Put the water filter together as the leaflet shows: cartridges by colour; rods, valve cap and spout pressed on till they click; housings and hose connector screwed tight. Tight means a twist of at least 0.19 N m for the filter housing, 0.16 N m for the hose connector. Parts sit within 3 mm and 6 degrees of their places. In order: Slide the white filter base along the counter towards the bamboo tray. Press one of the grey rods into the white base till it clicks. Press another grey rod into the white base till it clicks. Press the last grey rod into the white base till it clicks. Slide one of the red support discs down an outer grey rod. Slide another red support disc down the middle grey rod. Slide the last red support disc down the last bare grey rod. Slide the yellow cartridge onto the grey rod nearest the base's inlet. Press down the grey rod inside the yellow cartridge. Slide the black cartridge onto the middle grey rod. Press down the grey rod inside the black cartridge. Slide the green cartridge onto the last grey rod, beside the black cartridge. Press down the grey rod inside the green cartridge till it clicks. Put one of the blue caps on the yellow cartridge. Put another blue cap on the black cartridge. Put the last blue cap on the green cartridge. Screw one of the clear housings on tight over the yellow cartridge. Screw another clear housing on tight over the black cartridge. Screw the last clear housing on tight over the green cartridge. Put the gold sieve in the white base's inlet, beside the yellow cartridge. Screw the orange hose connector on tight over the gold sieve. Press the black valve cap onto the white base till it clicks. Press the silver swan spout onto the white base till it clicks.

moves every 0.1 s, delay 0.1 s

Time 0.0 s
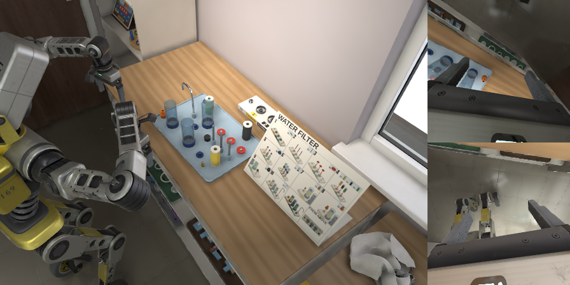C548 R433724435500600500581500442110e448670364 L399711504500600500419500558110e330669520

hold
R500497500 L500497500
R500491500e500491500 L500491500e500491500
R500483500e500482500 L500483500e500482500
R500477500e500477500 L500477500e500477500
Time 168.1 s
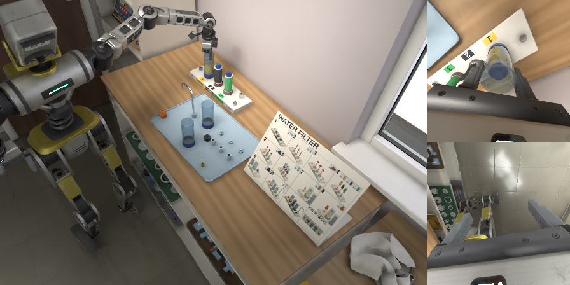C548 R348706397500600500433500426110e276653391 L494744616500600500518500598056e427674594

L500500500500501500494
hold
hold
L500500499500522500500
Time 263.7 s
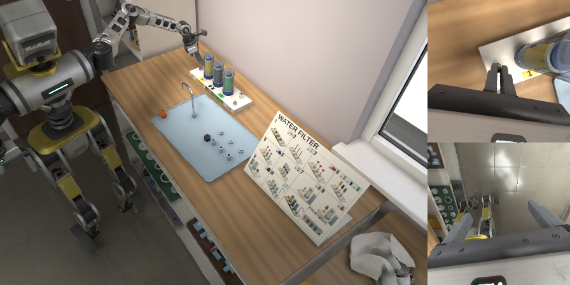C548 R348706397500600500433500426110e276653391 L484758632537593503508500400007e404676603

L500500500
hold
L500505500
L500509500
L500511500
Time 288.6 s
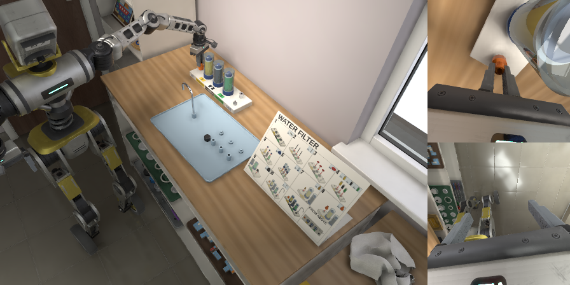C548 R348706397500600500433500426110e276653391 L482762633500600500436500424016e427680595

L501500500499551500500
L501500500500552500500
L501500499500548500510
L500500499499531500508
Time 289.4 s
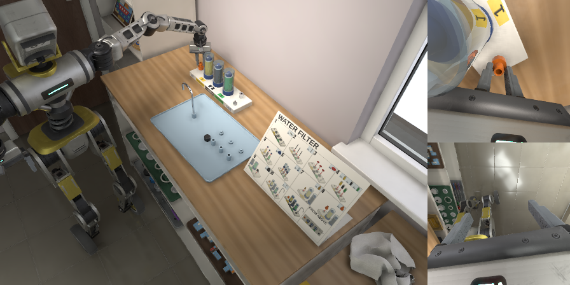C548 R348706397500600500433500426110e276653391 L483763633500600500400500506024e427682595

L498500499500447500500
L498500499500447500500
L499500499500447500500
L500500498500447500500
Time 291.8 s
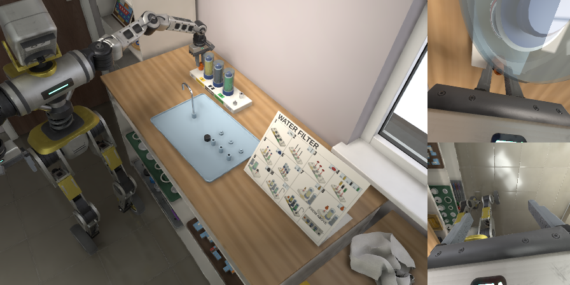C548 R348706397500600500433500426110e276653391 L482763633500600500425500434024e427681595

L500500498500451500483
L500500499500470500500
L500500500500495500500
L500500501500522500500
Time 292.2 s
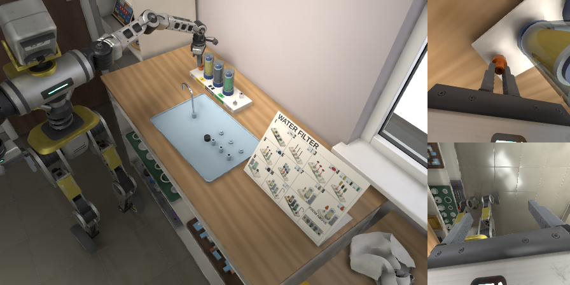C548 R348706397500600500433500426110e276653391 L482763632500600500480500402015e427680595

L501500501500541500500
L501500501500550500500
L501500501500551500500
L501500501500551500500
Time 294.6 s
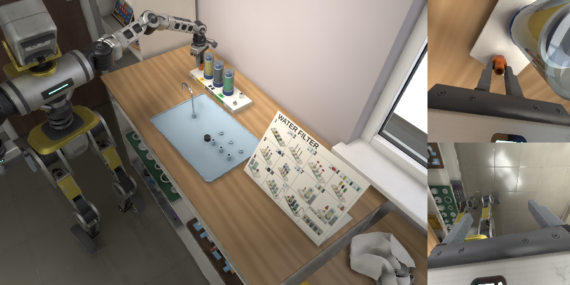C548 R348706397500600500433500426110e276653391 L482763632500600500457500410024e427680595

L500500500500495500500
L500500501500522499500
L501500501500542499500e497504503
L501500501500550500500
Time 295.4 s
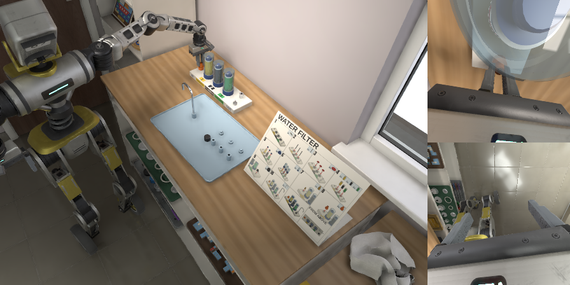C548 R348706397500600500433500426110e276653391 L483763633500600500412500453015e427682595

L501500499500549500510
L500500499500532500508
L500500499500509500500
L500500501500481500500e499502500
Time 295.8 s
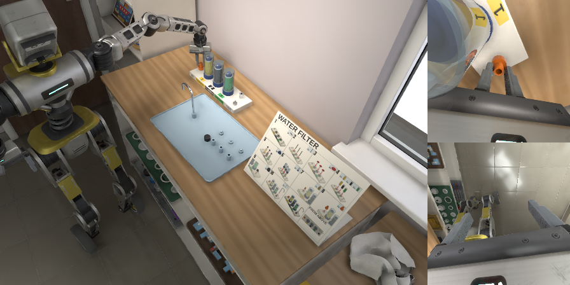C548 R348706397500600500433500426110e276653391 L483763633500600500401500517023e428682594

L499500501500459500500
L498500500500449500500
L498500499500447500500
L499500499500447500500
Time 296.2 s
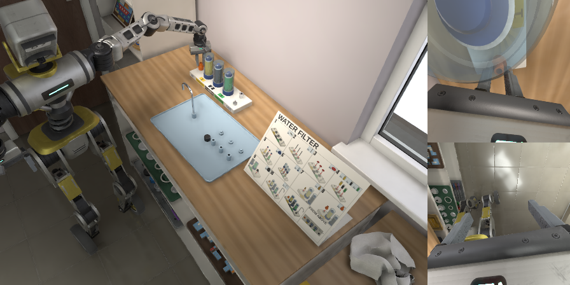C548 R348706397500600500433500426110e276654391 L483763633500600500405500468023e427682595

L499500498500447500500
L499500498500447500500e497497502
L499500499500450500484
L500500499500470500500
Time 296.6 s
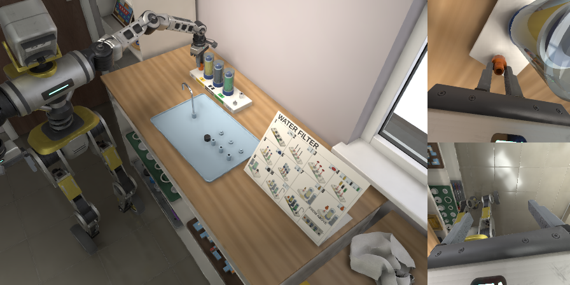C548 R348706397500600500433500426110e276653391 L482763632500600500456500410023e427680595

L500500500500495500500
L500500501500522500500
L500500501500541500500
L501500501500550500500
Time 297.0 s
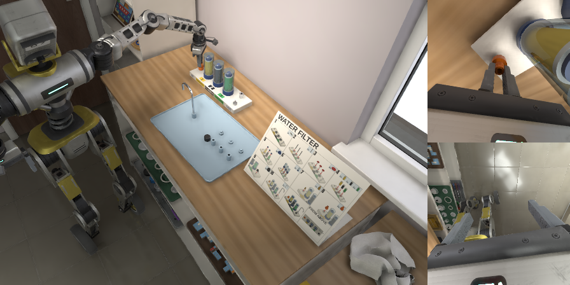C548 R348706397500600500433500426110e276653391 L482763632500600500468500405016e427680595

L501501501500551500500
L501501501500551500500
L501501501500552500500
L501501500500552500500e499505500
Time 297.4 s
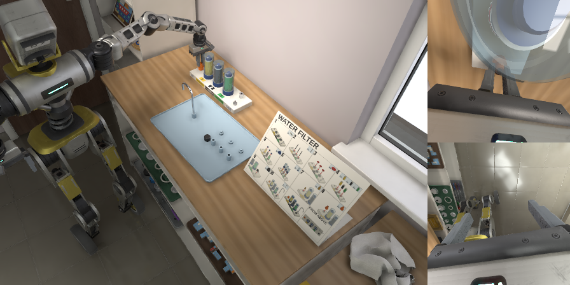C548 R348706397500600500433500426110e276653391 L483763633500600500412500453016e428682594

L501501500500548500510
L500501500500531500508
L500500500500510500500
L500499500500482500500
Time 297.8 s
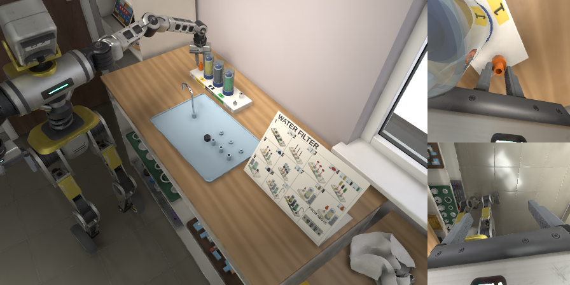C548 R348706397500600500433500426110e276653391 L483763633500600500401500516024e428683594

L499500500500459500500
L498500499500448500500
L498500499500447500500e498497502
L498500500500447500500
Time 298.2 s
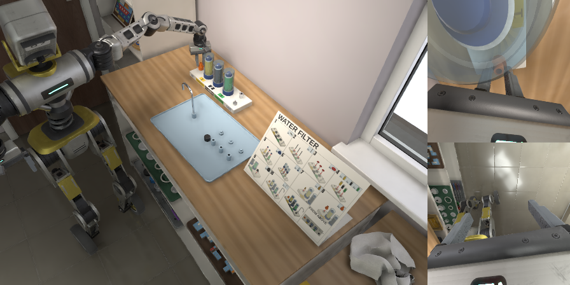C548 R348706397500600500433500426110e276653391 L483763633500600500405500468024e428682594

L499500499500447500500
L500500498500447500500
L500500498500451500484
L500500499500470500500
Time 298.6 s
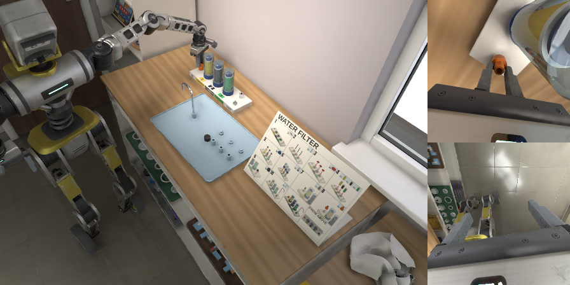C548 R348706397500600500433500426110e276653391 L482763632500600500456499410024e428680594

L500500500501495500500
L500500501501522500500e497503503
L500500501500541500500
L501500501500549500500
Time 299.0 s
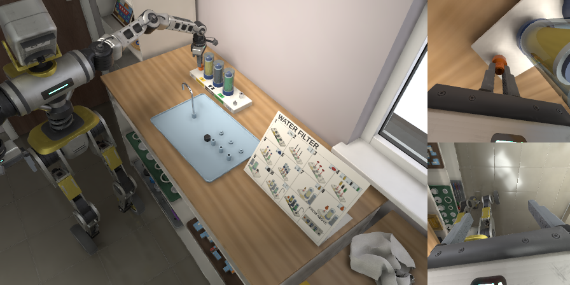C548 R348706397500600500433500426110e276653391 L482763632500600500467500405015e427680595

L501500501500551500500
L501500501500552500500
L501500500500552500500
L501500500500551500500
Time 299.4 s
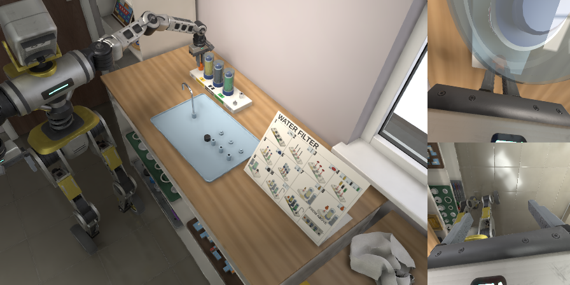C548 R348706397500600500433500426110e276653391 L483763633500600500412500453015e427682595

L501500500500548500500
L500500499500530500500
L500500499500511501500
hold
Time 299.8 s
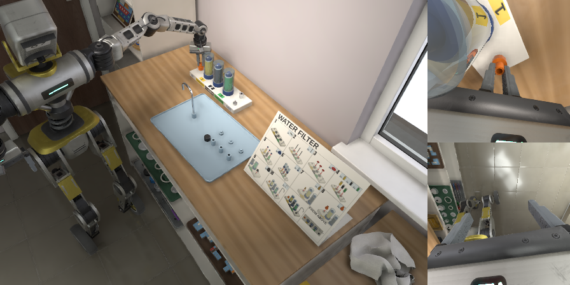C548 R348706397500600500433500426110e276653391 L483763633500600500401500515015e428683594

hold
L499500499499501500510
L499500499499499500509
L499500500500480500500e497502501
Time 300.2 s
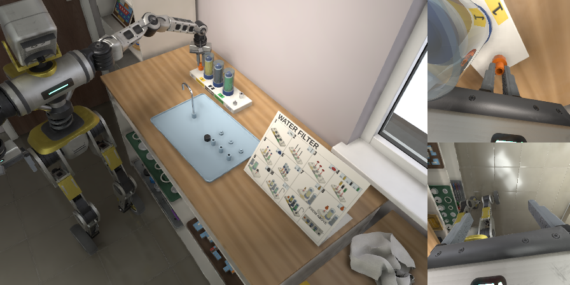C548 R348706397500600500433500426110e276653391 L483763633500600500402500518024e428683594

L498500500500458500500
L498500500500448500500
L498500500500447500500
L499500499500447500500
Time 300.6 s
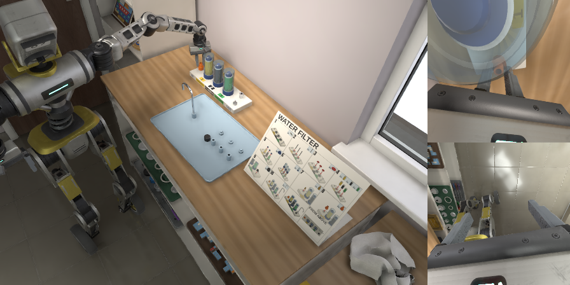C548 R348706397500600500433500426110e276653391 L483763633500600500405500468024e427682595

L499500499500447500500
L499500498500447500500
L499500498500451500483
Re500500499 L499500499500471500500e499500501
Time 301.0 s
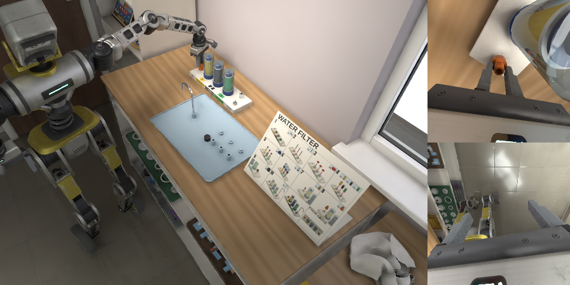C548 R348706397500600500433500426110e276653391 L482763632500600500457500410024e427680594

L500500500500495500500
L501500501500521500500
L501500501500541500500
L501500501500550500500
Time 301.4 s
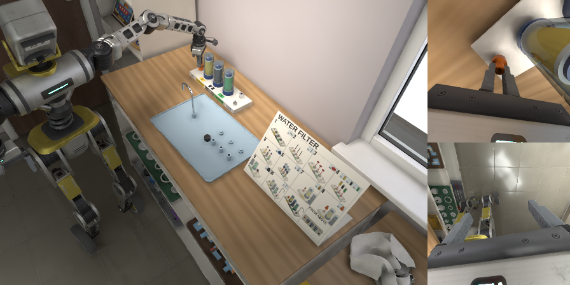C548 R348706397500600500433500426110e276653391 L482763632500600500468500405015e427680595

L501500501500552500500
L502500500500552500500
L502500500500551500500
L502500499500551500500e500507500
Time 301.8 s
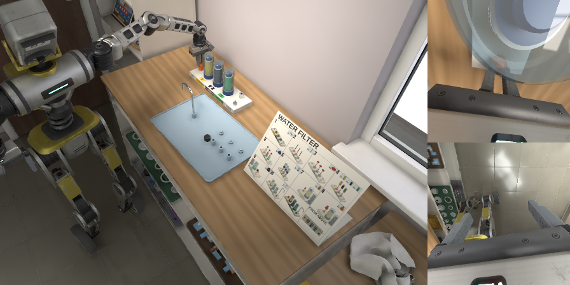C548 R348706397500600500433500426110e276653391 L483763633500600500411500454015e428682594

L501500499500548500510
L500500499500532500509
L500500499500510500500
L500500500500481500500
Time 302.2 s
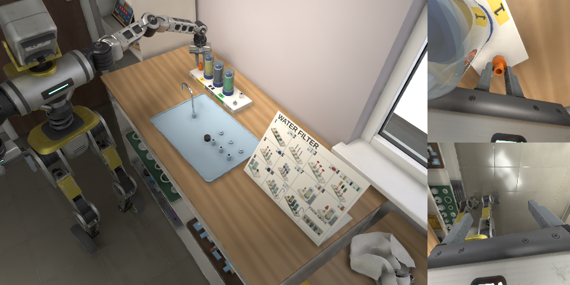C548 R348706397500600500433500426110e276653391 L483763633500600500401500516024e427683595

L499500501500459500500
L498500500500449500500
L498500499500447500500
L498500499500447500500
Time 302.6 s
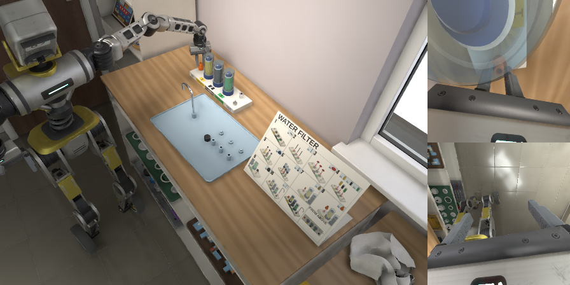C548 R348706397500600500433500426110e276653391 L483763633500600500405500468024e428682594

L499500499500447500500e498498502
L499500499500447500500
L499500499500450500483
L500500499500470500500
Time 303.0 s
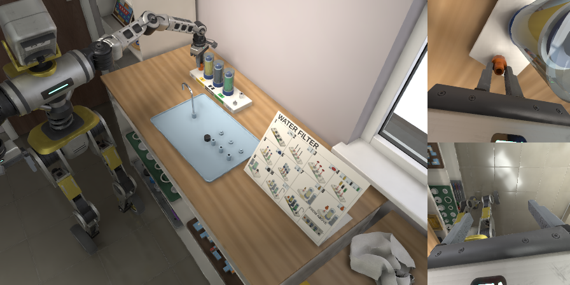C548 R348706397500600500433500426110e276653391 L482763632500600500456500410024e427681595

L500500500500495500500
L501500501500522500500
L501500501500542500500
L501500501500550500500
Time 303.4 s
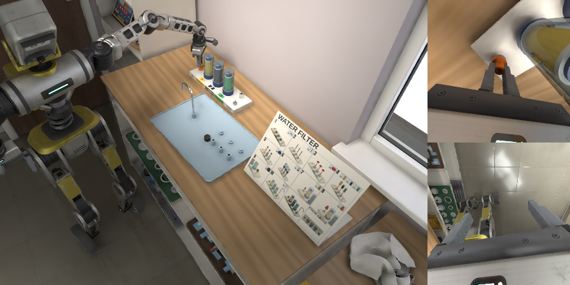C548 R348706397500600500433500426110e276653391 L482763632500600500468500405016e427680595

L501500501500551500500
L502500500500551500500
L502500500500551500500e499506500
Re500498501 L502500500500552500500
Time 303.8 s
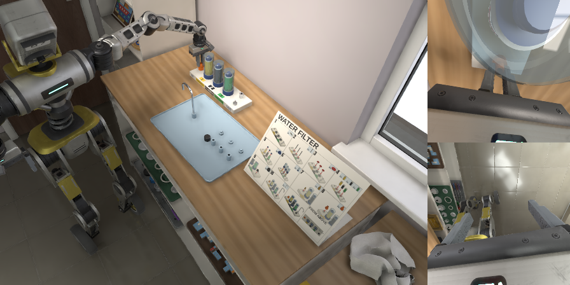C548 R348706397500600500433500426110e276653391 L483763633500600500412500453016e428682594

L501500499500549500510
L501500499500532500508
L500500500500509500500
L499500500500481500500
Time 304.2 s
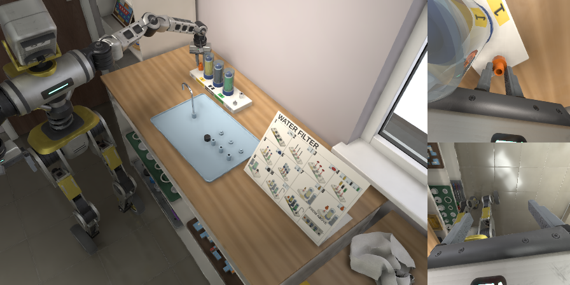C548 R348706397500600500433500426110e276653391 L483763633500600500401500517024e428683594

L498500500500459500500e499500502
L498500500500449500500
L498500499500447500500
L498500499500447500500
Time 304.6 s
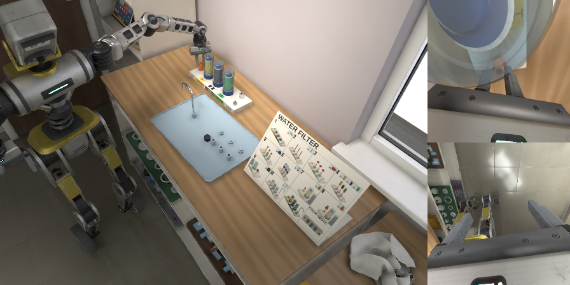C548 R348706397500600500433500426110e276653391 L483763633500600500405500469024e427682595

L499500499500447500500
L500500499500446500500
L500500498500450500484e500499501
L499500499500471500500
